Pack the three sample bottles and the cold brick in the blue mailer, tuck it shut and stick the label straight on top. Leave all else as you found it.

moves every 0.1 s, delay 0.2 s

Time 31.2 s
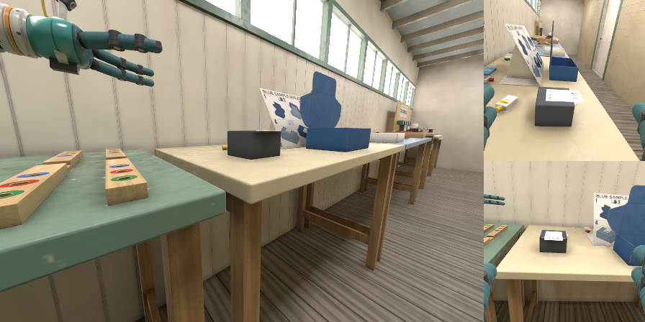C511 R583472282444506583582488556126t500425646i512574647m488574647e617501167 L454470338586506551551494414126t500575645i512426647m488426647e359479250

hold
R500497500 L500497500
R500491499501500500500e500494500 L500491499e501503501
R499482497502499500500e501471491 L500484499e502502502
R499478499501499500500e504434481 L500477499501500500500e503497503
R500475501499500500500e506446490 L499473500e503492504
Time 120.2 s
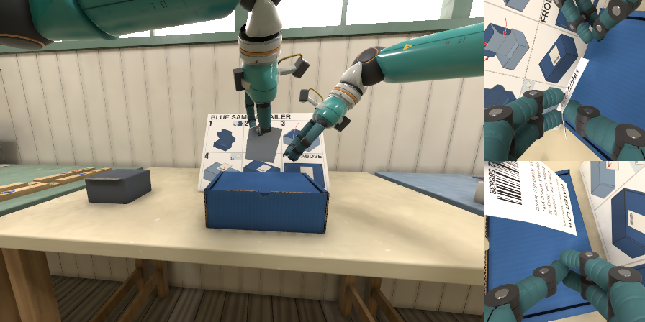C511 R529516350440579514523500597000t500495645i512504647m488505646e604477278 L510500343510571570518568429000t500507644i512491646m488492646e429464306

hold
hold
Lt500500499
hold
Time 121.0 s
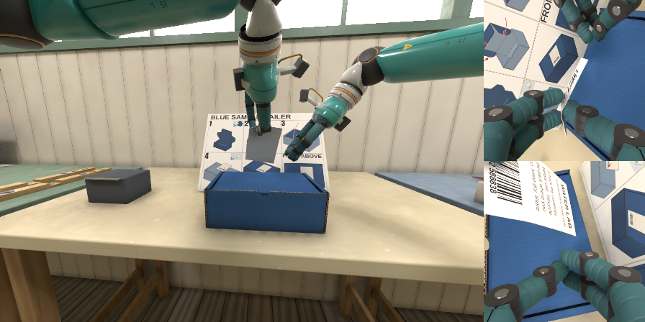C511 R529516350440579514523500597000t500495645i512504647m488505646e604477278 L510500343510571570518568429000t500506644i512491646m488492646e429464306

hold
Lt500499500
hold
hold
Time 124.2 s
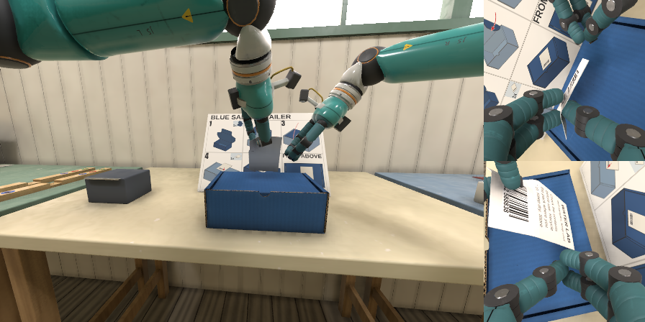C511 R529516350440579514523500597000t500495645i512504647m488505646e604477278 L510506343518571568527563427000t500506643i512491646m488492646e425470306

hold
hold
hold
Lt500499500
hold
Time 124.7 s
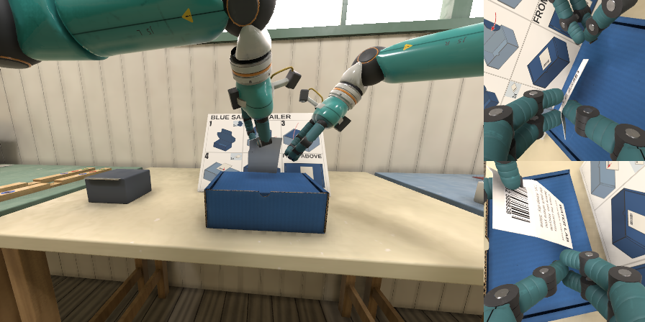C511 R529516350440579514523500597000t500495645i512504647m488505646e604477278 L510506343518571568527563427000t500506644i512491646m488492646e425470306

hold
hold
hold
hold
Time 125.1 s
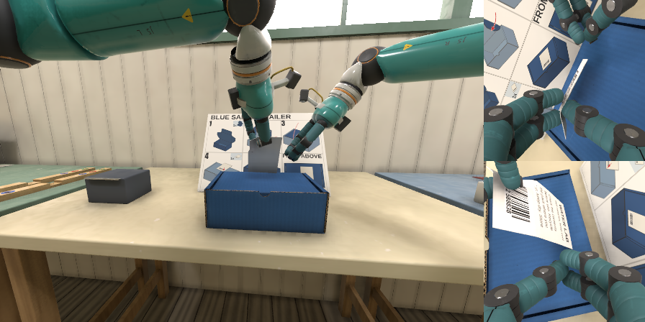C511 R529516350440579514523500597000t500495645i512504647m488505646e604477278 L510506343518571568527563427000t500506644i512491646m488492646e425470306

Lt500500499
hold
hold
hold
hold
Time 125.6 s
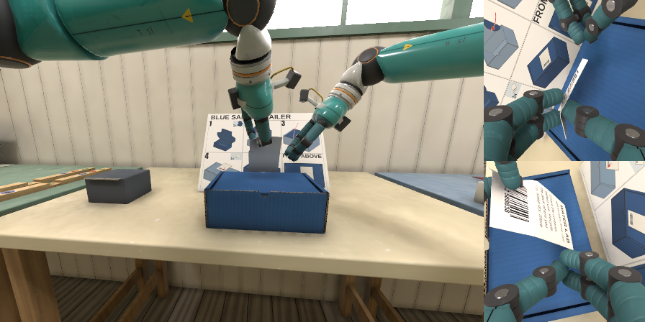C511 R529516350440579514523500597000t500495645i512504647m488505646e604477278 L510506343518571568527563427000t500506643i512491646m488492646e425470306

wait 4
Lt500500501
hold
hold
hold
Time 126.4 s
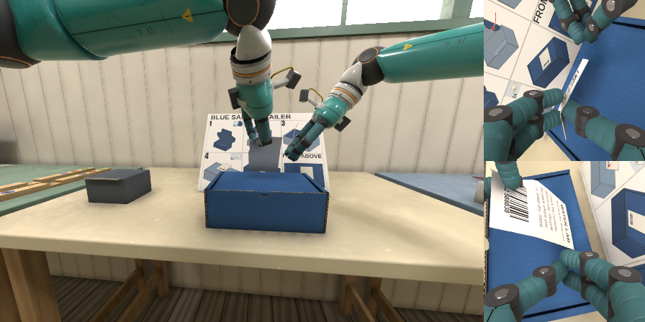C511 R529516350440579514523500597000t500495645i512504647m488505646e604477278 L510506343518571568527563427000t500506644i512491646m488492646e425470306

hold
hold
hold
hold
hold
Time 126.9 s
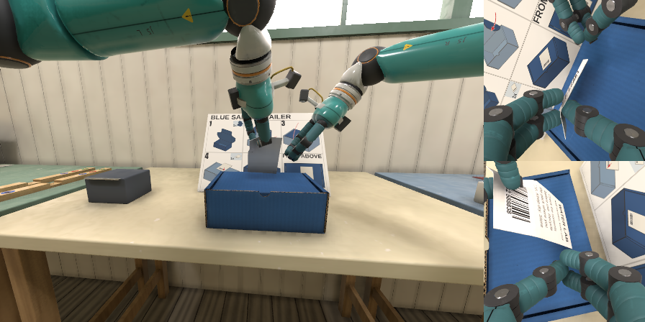C511 R529516350440579514523500597000t500495645i512504647m488505646e604477278 L510506343518571568527563427000t500506644i512491646m488492646e425470306

Lt500500499
hold
L501503500500498500500
L502507500500496499500
L501512495
L500515488499499500500
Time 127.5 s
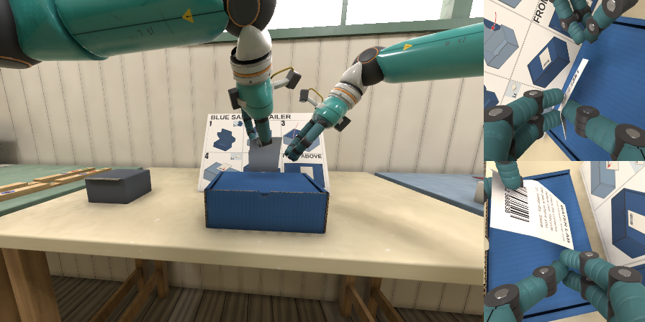C511 R529516350440579514523500597000t500495645i512504647m488505646e604477278 L510507343517571569529563428000t500506643i512491646m488492646e426471306

L499518484
L499521484
R496502502 L499522487
R491504505 L499518491
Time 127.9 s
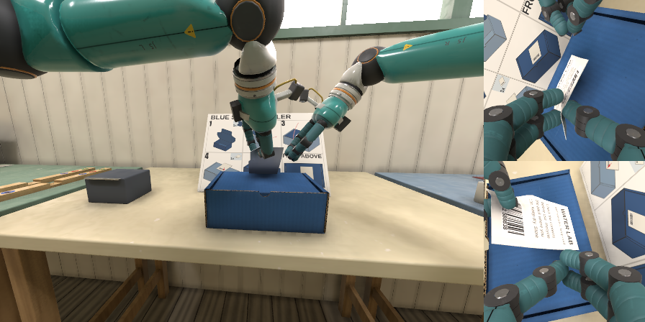C511 R529516350440579514523500597000t500495645i512504647m488505646e604477278 L510514338516571568531562428000t500506643i512491646m488492646e426476306

R488505506 L499516495t500500501
R488505505 L499514496
R492503503 L500509497
R497501501
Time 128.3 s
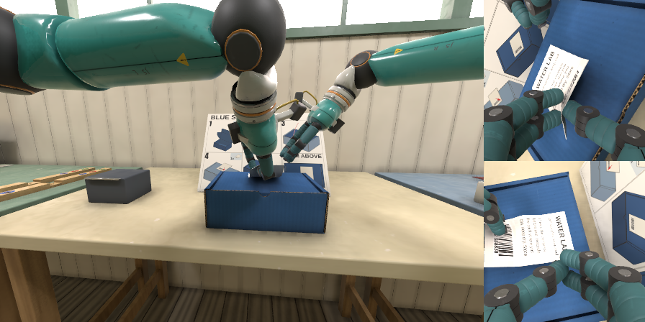C511 R526518352440579514523500597000t500495645i512504647m488505646e600478281 L510522334515571568531562428000t500506644i512491646m488492646e426480306

hold
hold
Lt500501500
Lm500502500
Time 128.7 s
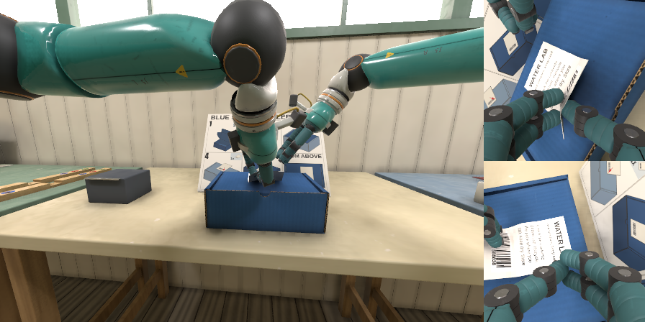C511 R524518353440579514523500597000t500495645i512504647m488505646e600478281 L510524333516571568531562428000t500505644i512491646m488491646e426480306

hold
hold
Lm500502499
hold
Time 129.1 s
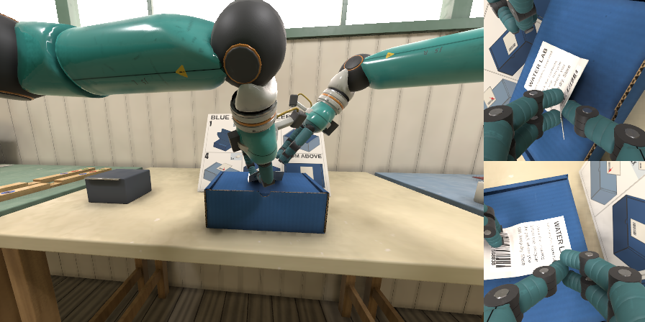C511 R524518353440579514523500597000t500495645i512504647m488505646e600478281 L510524333515571568531562428000t500506643i512491646m488491646e426480306

Lt500501500
Lm500503499
hold
Lt500501501
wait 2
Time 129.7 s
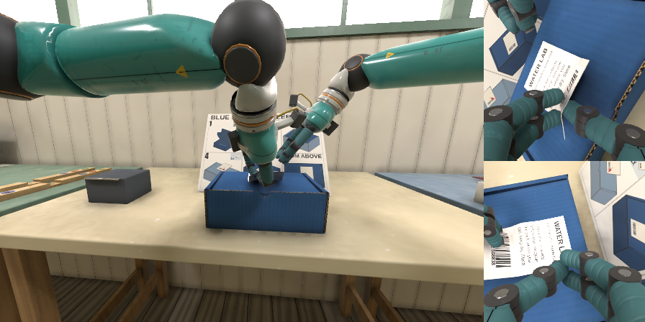C511 R524518353440579514523500597000t500495645i512504647m488505646e600478281 L510524333515571568531562428000t500506643i512491646m488492646e426480306

hold
hold
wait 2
Lm500503498
hold
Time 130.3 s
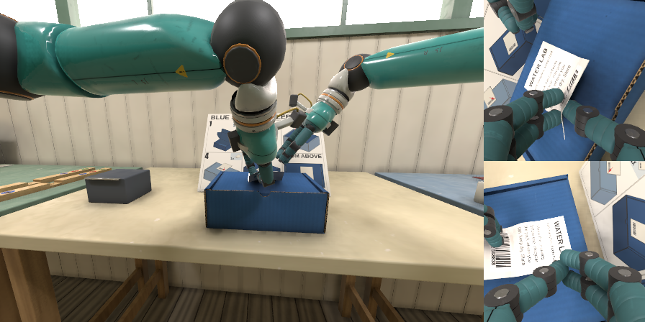C511 R524518353440579514523500597000t500495645i512504647m488505646e600478281 L510524333516571568531562428000t500506644i512491646m488492646e426480306

hold
hold
Lm500503499
hold
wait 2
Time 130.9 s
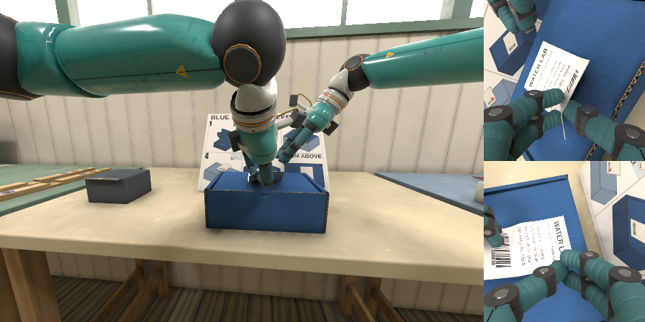C511 R524518353440579514523500597000t500495645i512504647m488505646e600478281 L510524333516571568531562428000t500506644i512491646m488492646e426480306

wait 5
Lt500500499
hold
hold
Lm500503500
Lt500499500
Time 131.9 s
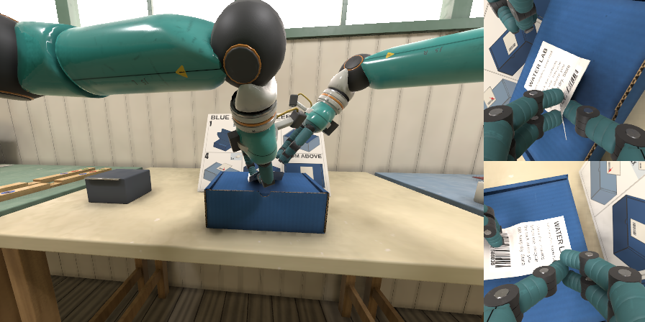C511 R524518353440579514523500597000t500495645i512504647m488505646e600478281 L510524333516571568531562428000t500507643i512491646m488492646e426480306

hold
hold
Lt500499500
hold
hold
